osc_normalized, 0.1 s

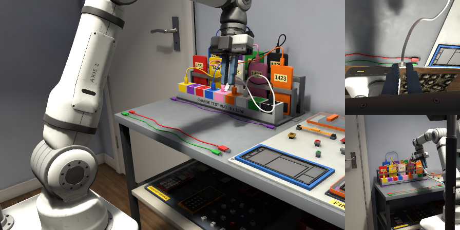R 524 -81 930, -34 -13 -93, 16 -98 8, 11. Base. Camera -181 -621 1152, 63 70 -34, 72 -69 -7

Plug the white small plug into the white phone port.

[0.075, 0.067, 0.058, 0.024, -0.103, -0.024, 1.00, 0.000, 0.000, 0.000]
